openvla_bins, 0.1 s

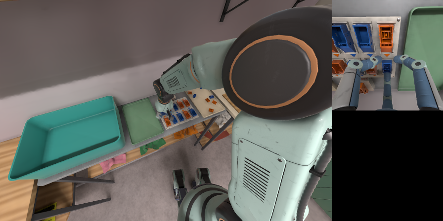R -15 17 663, -5 46 89, -99 -14 2, 37, tips 0 -24 147, 21 12 147, -28 15 146. Camera 592, 0 -56 -83

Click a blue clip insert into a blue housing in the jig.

128 130 131 128 128 128 39 128 128 128 128 128 128 129 128 127
